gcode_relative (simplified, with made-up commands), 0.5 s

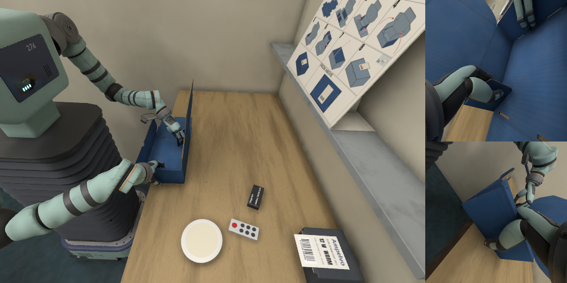R 440 -124 822, 33 8 -94, 0 100 8, 28, tips 13 20 104, 17 61 106, 3 60 105. L 480 75 831, 27 -2 -96, -73 64 -22, 0, tips 14 -37 102, 17 -47 105, 4 -47 105. Base. Camera 618 -539 1405, 1 73 -68, 100 2 3

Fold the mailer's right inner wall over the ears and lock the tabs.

T1 G91 G1 X-0.3 Y-0.9 Z9.0 A0.0 B0.0 C0.0 S29.7
T1 M100 (thumb) -0.2 0.1 -0.1
T1 M100 (index) -0.1 -0.2 -0.1
